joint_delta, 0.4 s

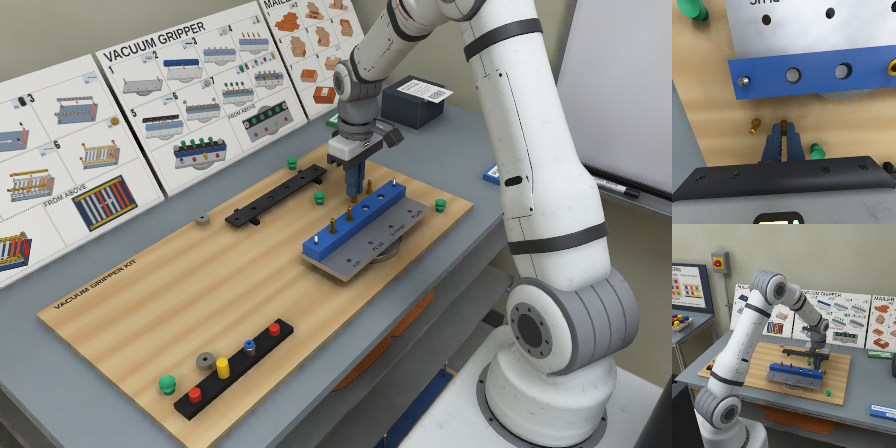R joints 25 32 104 0 44 -25, 540 -221 43, 0 0 -100, 0 100 0, 6. Torso joints 435. Base. Camera -35 549 680, 50 -62 -60, -78 -63 1

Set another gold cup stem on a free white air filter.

R502456501500543498494 B500500500
